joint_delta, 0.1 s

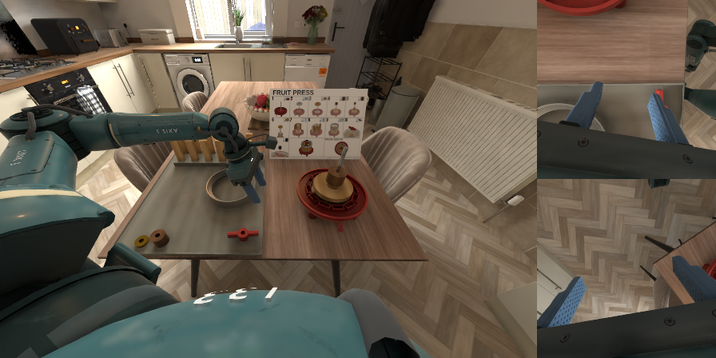R joints -1 117 25 114 -55 98 -147, 327 -352 342, 0 0 -100, 0 100 0, 110. L joints 87 67 -91 118 -84 69 -28, 412 214 130, 8 -34 -94, -98 -22 -1, 58. Torso joints 332. Base. Head 26 43. Camera 104 36 505, 66 32 -68, 43 -90 0

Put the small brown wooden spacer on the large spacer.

R500499499501499499501500 L509575470549490526446500 T501 B500500500 E499500
